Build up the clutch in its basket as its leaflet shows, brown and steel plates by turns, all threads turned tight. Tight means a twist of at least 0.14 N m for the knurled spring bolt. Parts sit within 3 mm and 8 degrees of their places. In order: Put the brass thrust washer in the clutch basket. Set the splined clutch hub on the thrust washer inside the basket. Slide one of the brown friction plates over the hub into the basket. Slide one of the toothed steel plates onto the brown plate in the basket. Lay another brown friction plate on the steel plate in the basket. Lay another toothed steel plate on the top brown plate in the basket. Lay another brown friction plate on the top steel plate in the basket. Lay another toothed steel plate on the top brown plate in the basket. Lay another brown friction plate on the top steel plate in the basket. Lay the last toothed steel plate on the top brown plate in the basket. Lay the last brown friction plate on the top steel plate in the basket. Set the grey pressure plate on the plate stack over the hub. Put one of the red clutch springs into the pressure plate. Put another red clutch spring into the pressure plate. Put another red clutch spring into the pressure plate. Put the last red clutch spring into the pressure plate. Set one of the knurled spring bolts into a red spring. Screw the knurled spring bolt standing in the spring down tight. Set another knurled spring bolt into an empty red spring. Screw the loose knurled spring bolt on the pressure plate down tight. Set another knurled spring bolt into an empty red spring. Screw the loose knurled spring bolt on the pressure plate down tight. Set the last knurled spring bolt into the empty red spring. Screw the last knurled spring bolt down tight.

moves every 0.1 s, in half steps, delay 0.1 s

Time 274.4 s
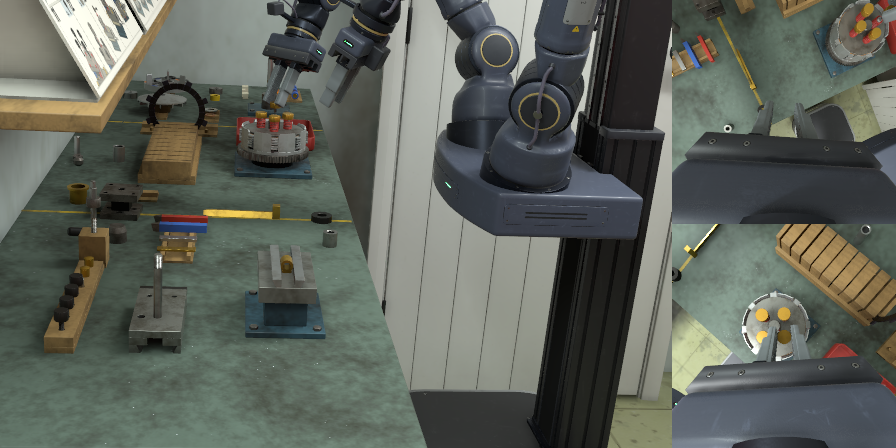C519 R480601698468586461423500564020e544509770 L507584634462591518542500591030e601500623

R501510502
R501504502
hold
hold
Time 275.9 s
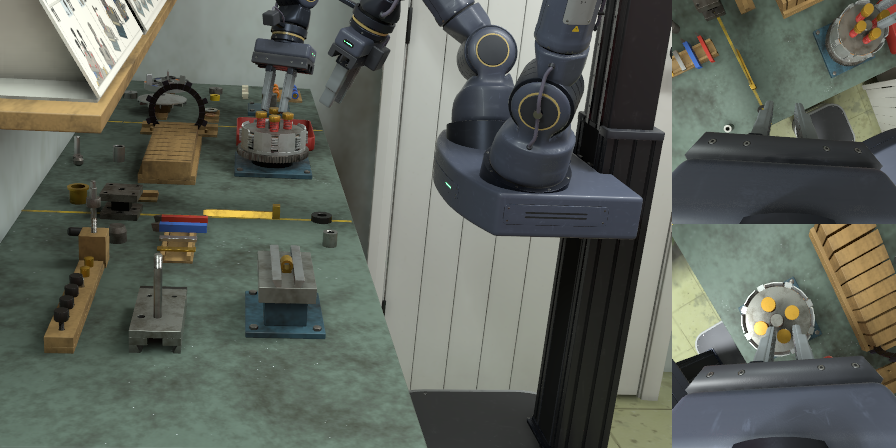C519 R481604698491593464403500523025e535517773 L507584634462591518542500591030e601500623

R507500505534400504500
R505500506533400509500
R504500505530402515500
R502500503524400517500
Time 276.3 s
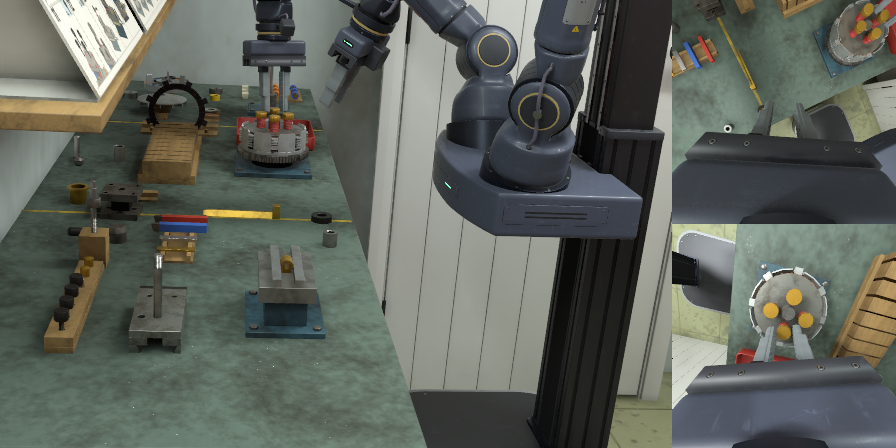C519 R481604699506599488413499450025e525525767 L507584634462591518542500591030e601500623

R500500503514402514500
R501500502507400509500
R501498502501400504500
R501498502500402500500e485524517
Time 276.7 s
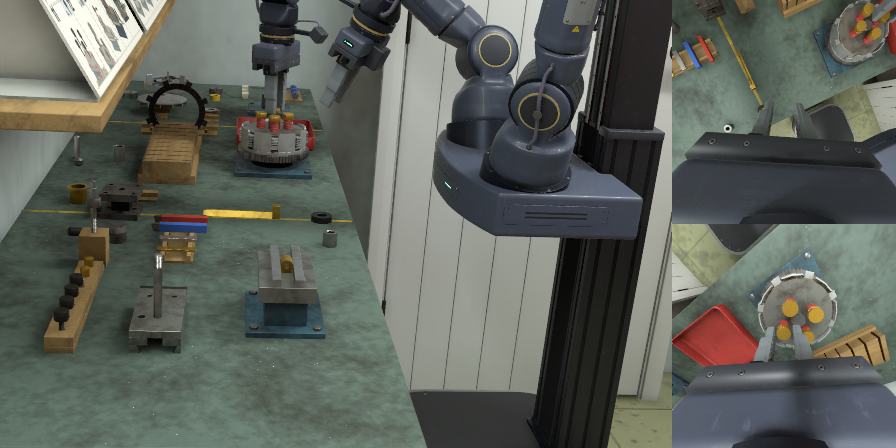C519 R481604699500600500470500405025e523527763 L507584634462591518542499591030e601500623

R502500503500402500500
R503500500500400500500
R503498500500400500500
R501498502500410500500
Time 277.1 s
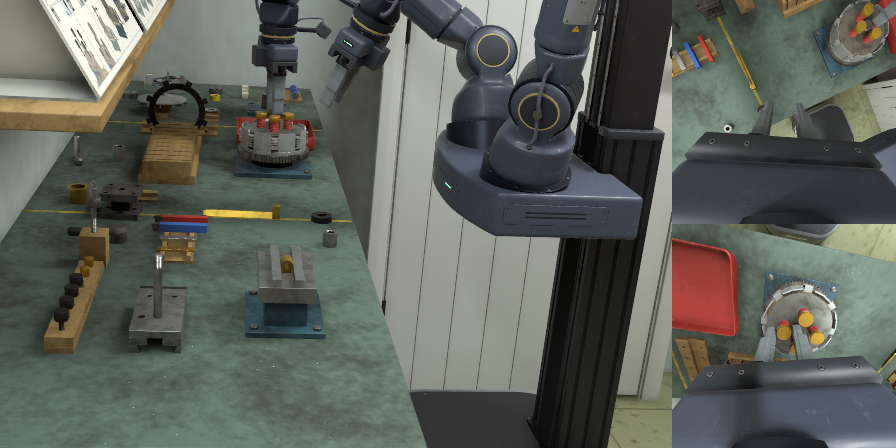C519 R481605699501600500543500410025e520531766 L507584634462591518542499591030e601500623

R501498502498432501500
R503500500500454500500
R503500500500478500500
hold
